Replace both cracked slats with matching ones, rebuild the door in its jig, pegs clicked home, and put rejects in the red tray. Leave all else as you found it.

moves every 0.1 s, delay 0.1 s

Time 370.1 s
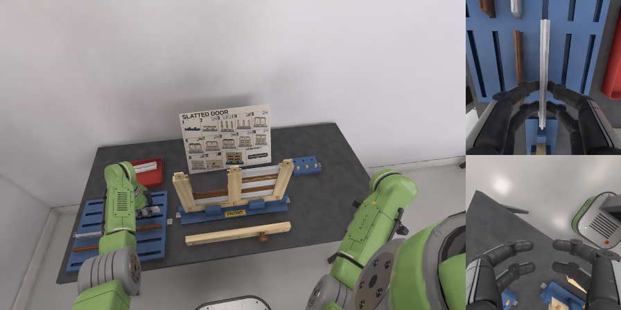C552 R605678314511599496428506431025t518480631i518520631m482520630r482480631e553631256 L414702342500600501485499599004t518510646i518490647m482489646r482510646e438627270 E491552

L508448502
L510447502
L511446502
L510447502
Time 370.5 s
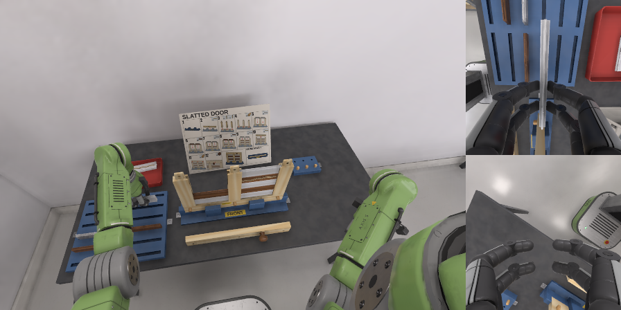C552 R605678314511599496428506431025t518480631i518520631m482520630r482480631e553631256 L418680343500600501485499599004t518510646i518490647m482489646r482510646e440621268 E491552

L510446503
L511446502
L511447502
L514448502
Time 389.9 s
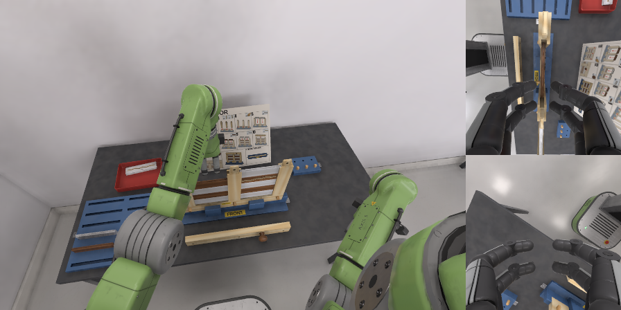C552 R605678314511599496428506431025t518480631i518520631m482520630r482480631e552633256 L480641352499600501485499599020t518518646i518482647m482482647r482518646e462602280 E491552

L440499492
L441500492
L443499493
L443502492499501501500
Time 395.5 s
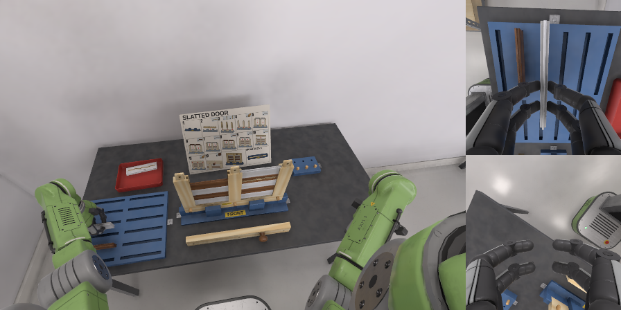C552 R606679314512599496428506431025t518480631i518520631m482520630r482480631e553634256 L375699325499600501485499599004t518510646i518490646m482490646r482510646e425624266 E491552

L536456514
L536457514
L536457514
L536456514
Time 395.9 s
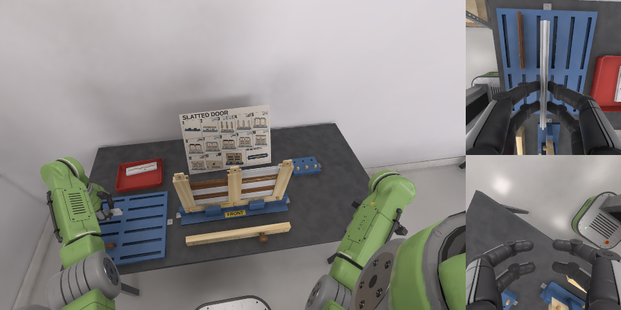C552 R605679314511599496428506431025t518480631i518520631m482520630r482480631e553634256 L389681330498600501485499599004t518510646i518490646m482490646r482510646e431620265 E491552

L536456514
L536456514
L537457514
L537456514
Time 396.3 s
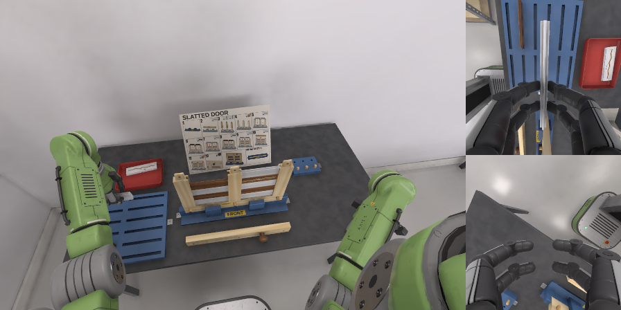C552 R605679314511599496428506431025t518480631i518520631m482520630r482480631e553634256 L404662337499600501485499599004t518510646i518490646m482490646r482510646e436613267 E491552

L538458513
L540460513
L544466512499500499500
L549473511
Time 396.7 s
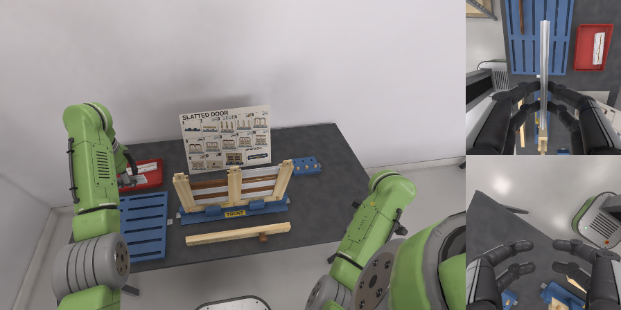C552 R605679314511599496428506431025t518480631i518520631m482520630r482480631e553634256 L420645342499600500485500599004t518510646i518490646m482490646r482510646e441604271 E491552

L554482510
L556490508
L557496506
L556499505
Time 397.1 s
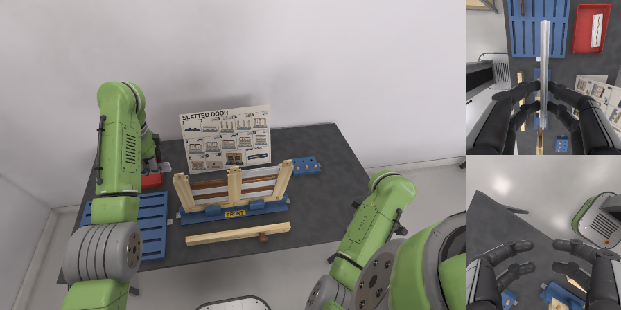C552 R605679314511599496428506431025t518480631i518520631m482520630r482480631e553634256 L443637347499600499485500599004t518510646i518490646m482490646r482510646e448599274 E491552

L556500505
L556500505
L555500505
L551500505
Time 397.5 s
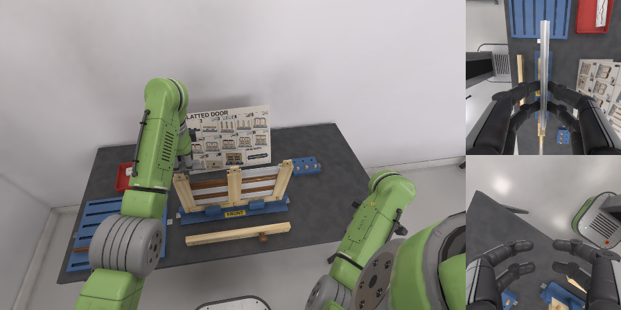C552 R605679314511599496428506431025t518480631i518520631m482520630r482480631e553634256 L467637350499600499485501599004t518510646i518490646m482490646r482510646e457599278 E491552

L541501504
L528504502
L515504501
L505502499
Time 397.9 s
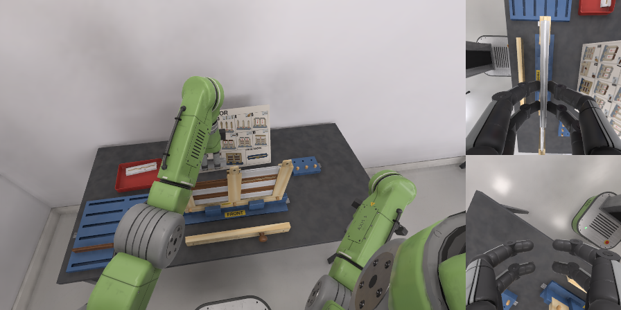C552 R605679314511599496428506431025t518480631i518520631m482520630r482480631e552634256 L484638352499600499485501599004t518510646i518490646m482490646r482510646e464600282 E491552

L500499499
hold
hold
hold
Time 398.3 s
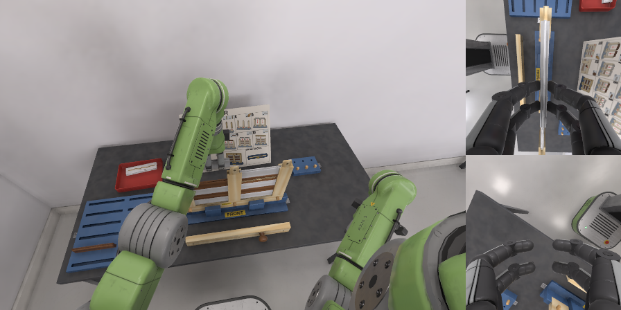C552 R605679314511599496428506431025t518480631i518520631m482520630r482480631e553634256 L486639352499600499485501599004t518510646i518490646m482490646r482510646e465601283 E491552

hold
L498500498
hold
L498499498
hold
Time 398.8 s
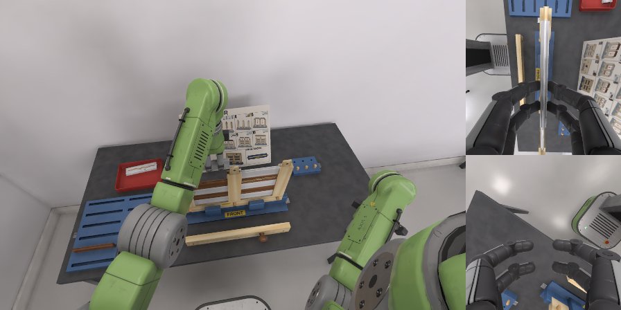C552 R605679314511599496428506431025t518480631i518520631m482520630r482480631e553634256 L486639352499600499485500599004t518510646i518490646m482490646r482510646e465601282 E491552

hold
L499502499501500501500
L498504499
L498508499e500503499
L499512499e499503498
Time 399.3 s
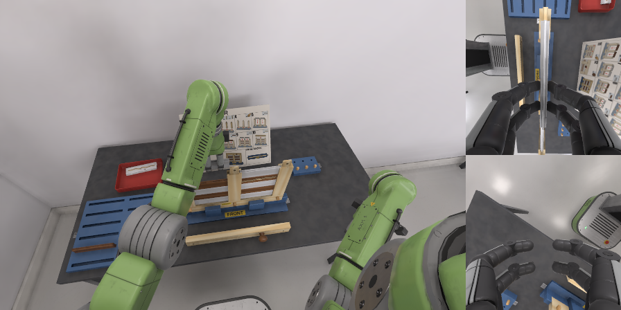C552 R605679314511599496428506431025t518480631i518520631m482520630r482480631e553634256 L486640352499600500485500599004t518510646i518490646m482490646r482510646e465602282 E491552

L499517499e499505498
L499518498e499508497
L499516498
L500512499
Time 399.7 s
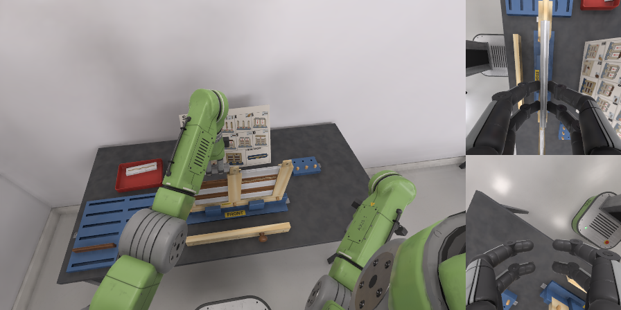C552 R605679314511599496428506431025t518480631i518520631m482520630r482480631e553634256 L486646352498600500485500599004t518510646i518490646m482490646r482510646e465604281 E491552

L499507499
hold
hold
hold
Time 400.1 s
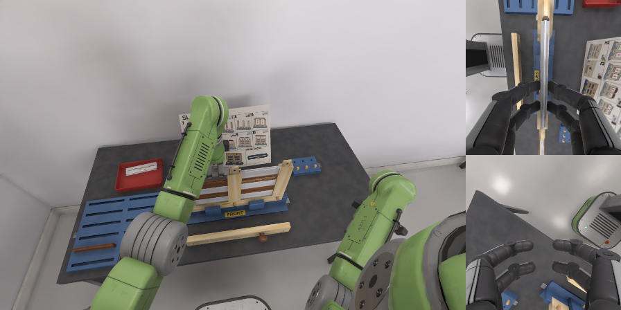C552 R605679314511599496428506431025t518480631i518520631m482520630r482480631e553634256 L486650352499600500485500599004t518510646i518490646m482490646r482510646e464606280 E491552

L499507499
L499515499
L499517499
L500514499
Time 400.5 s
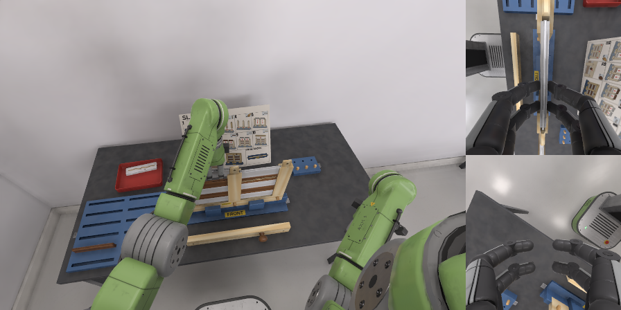C552 R605679314511599496428506431025t518480631i518520631m482520630r482480631e553634256 L486653352498600500485500599004t518510646i518490646m482490646r482510646e464608280 E491552

L499511498
L499509498t500488495i500516493m500516493r500483493
L499505499t500496498i500506498m500506498r500494498
Lt500501500i500499500m500499500r500501500
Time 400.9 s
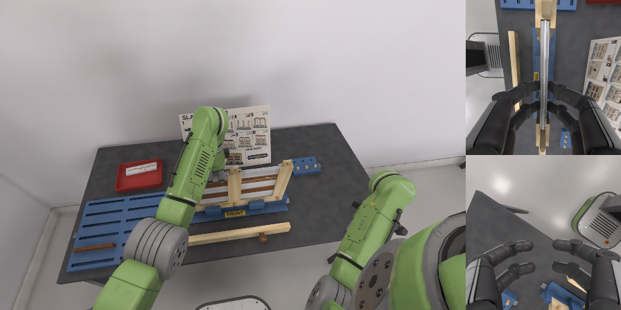C552 R605679314511599496428506431025t518480631i518520631m482520630r482480631e553634256 L486659352499600500485500599004t518510646i518490646m482490646r482510646e464611280 E491552

Lt500501500i500499500m500499500r500501500
Lt500502500i500498500m500498500r500502500
Lt500502500i500498500m500498500r500502500
Lt500505500i500495500m500494500r500505500
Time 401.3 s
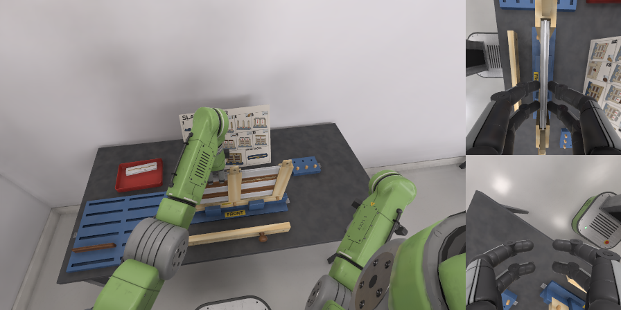C552 R605679314511599496428506431025t518480631i518520631m482520630r482480631e553634256 L486659352499600500485500599008t518512646i518488647m482488647r482513647e464612280 E491552

Li500495500
hold
hold
Lt500501500
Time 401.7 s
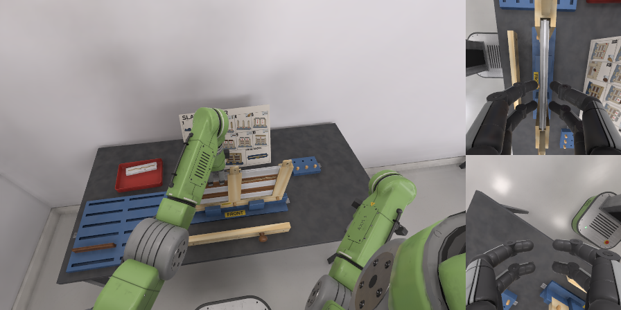C552 R605679314511599496428506431025t518480631i518520631m482520630r482480631e553634256 L486659352499600500485500599018t518517646i518483647m482483647r482517647e464612280 E491552

hold
hold
L499491499
L499480498
L499467499
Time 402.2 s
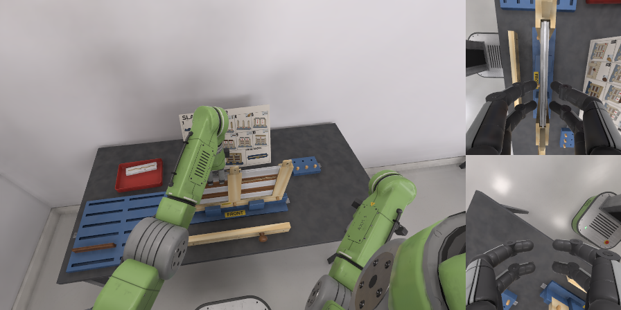C552 R605679314511599496428506431025t518480631i518520631m482520630r482480631e553634256 L486657352499600500485500599019t518518646i518482647m482482647r482518647e464611280 E491552

L502461499
L516466501
L532478503
L545489506
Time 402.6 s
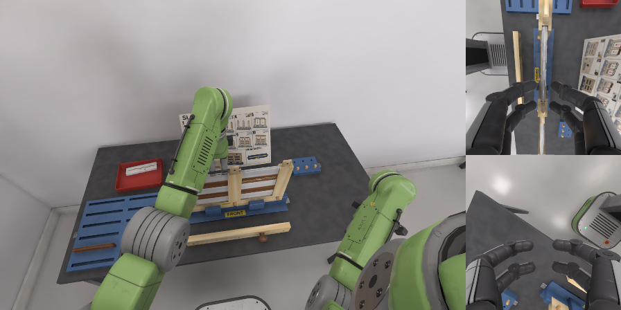C552 R605679314511599496428506431025t518480631i518520631m482520630r482480631e553634256 L490643353499600501485499599020t518518646i518482647m482482647r482518647e466603282 E491552

L551495507
L552499507
L552499507
L552499506501500498500
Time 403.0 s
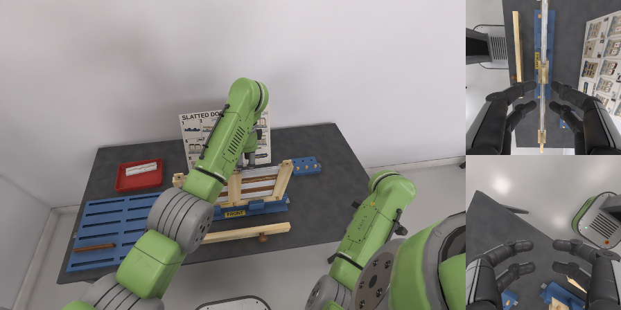C552 R605679314511599496428506431025t518480631i518520631m482520630r482480631e552634256 L511641356498600499485500599020t518518646i518482647m482482647r482518647e477598289 E491552

L550501506
L537513504
L522526502
L509532500
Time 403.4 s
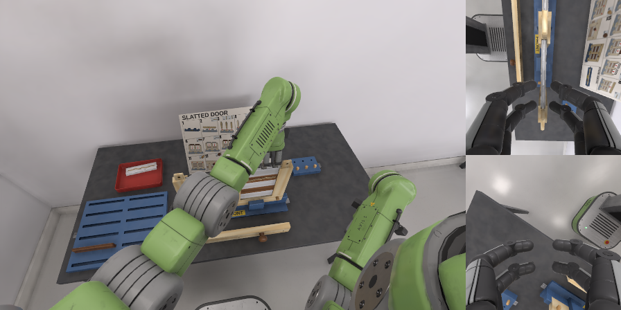C552 R605679314511599496428506431025t518480631i518520631m482520630r482480631e552634256 L530645359498600499485500599020t518518646i518482647m482482647r482518647e488594295 E491552

L502529500
L498525499
L498519498
L499510498500499499500
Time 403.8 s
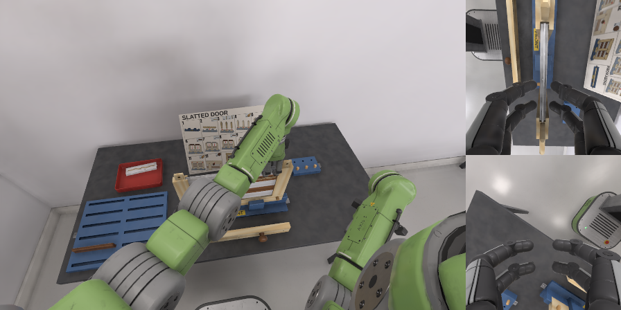C552 R605679314511599496428506431025t518480631i518520631m482520630r482480631e552634256 L531657359499600500485500599020t518518646i518482647m482482647r482518647e490599295 E491552

L500502499
hold
hold
L497499499
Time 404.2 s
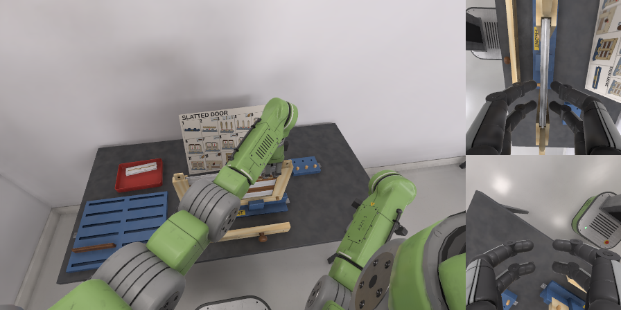C552 R605679314511599496428506431025t518480631i518520631m482520630r482480631e552634256 L532659359500600500485500599020t518518646i518482647m482482647r482518647e489600295 E491552

L496499498
Lt500495500i500505500m500506500r500495500
hold
Li500505500m500506500r500495500
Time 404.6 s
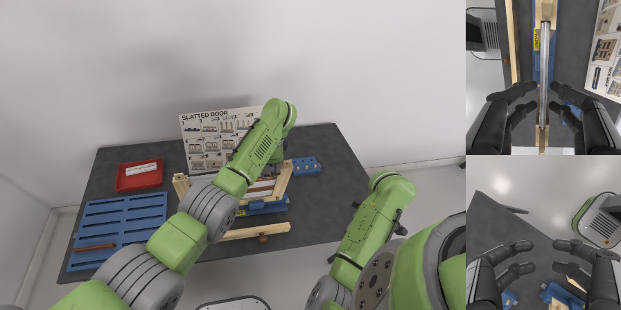C552 R605679314511599496428506431025t518480631i518520631m482520630r482480631e552634256 L531658359500600500485500599015t518516646i518484647m482484647r482516647e489601294 E491552

Lt500495500i500505500m500506500r500495500
Li500505500m500506500r500495500
Lt500498500i500505500m500501499r500498500
Lt500497499i500506498m500507497r500494498
Lt500491495i500514493m500515492r500486493
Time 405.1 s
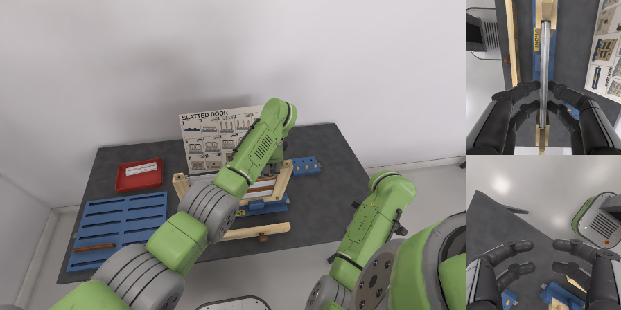C552 R605679314511599496428506431025t518480631i518520631m482520630r482480631e552634256 L531658359500600500485500599007t518512647i518489647m482489648r482512647e489601294 E491552

Lt500485492i500521488m500523488r500478488
Lt500484492i500522488m500524488r500477488
Li500521489m500523489
hold
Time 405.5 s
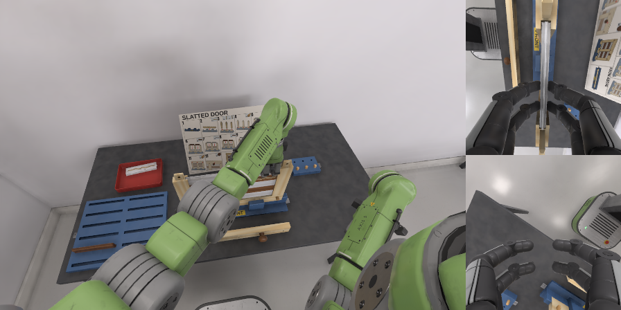C552 R605679314511599496428506431025t518480631i518520631m482520630r482480631e552634256 L531659359500600500485500599004t518511646i518490646m482490646r482510646e489601294 E491552

L499494499
L499485499
L499474499
L499463498
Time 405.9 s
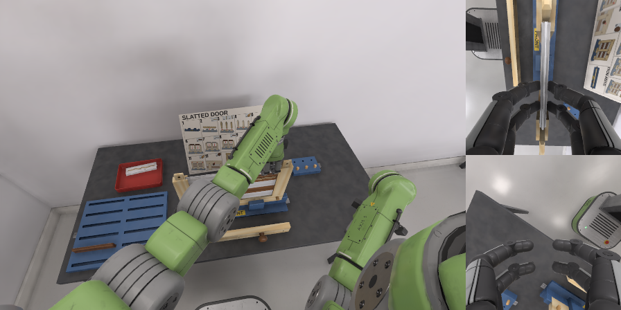C552 R605679314511599496428506431025t518480631i518520631m482520630r482480631e552634256 L531655359500600500485500599004t518511646i518490646m482490646r482510646e489600294 E491552

L495459497
L488460497
L474471495500501501500
Re501501501 L458485493e477499490
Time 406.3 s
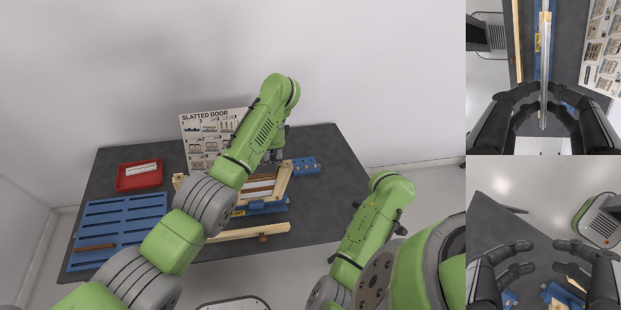C552 R605679314511599496428506431025t518480631i518520631m482520630r482480631e552634256 L528639359500600501485499599004t518511646i518490646m482490646r482510646e488594294 E491552

L446496490
L443499490
L443500490499501501500
L443500490
